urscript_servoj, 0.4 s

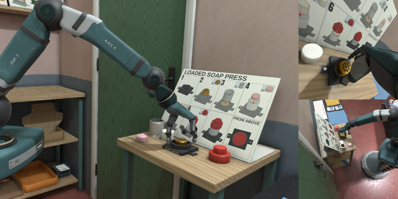R joints -12 26 100 17 0, 647 142 39, 0 0 -100, 98 21 0, 51, tips 15 2 125, 15 93 125, 6 44 74. Torso joints 471. Camera 582 -729 324, -6 98 -17, 100 7 5
servoj([-0.2113, 0.4475, 1.7486, 0.2990, 0.0011])
rq_move(120)
set_thumb([0.015, 0.002, 0.125])
set_index([0.015, 0.093, 0.125])
set_middle([0.006, 0.044, 0.074])
set_torso([0.471])

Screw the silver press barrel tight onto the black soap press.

servoj([-0.2132, 0.4298, 1.7398, 0.3252, -0.0009])
rq_move(122)
set_thumb([0.015, 0.001, 0.124])
set_index([0.015, 0.092, 0.125])
